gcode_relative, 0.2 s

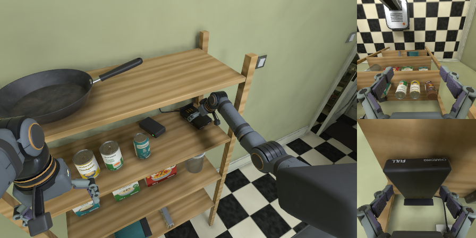R 796 -257 27, 57 7 -82, -13 99 0, 106. L 402 338 272, 0 0 -100, 0 100 0, 106. Camera 115 210 709, 67 -35 -65, -46 -89 -1

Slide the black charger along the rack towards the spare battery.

T1 G91 G1 X-0.1 Y0.5 Z-4.0
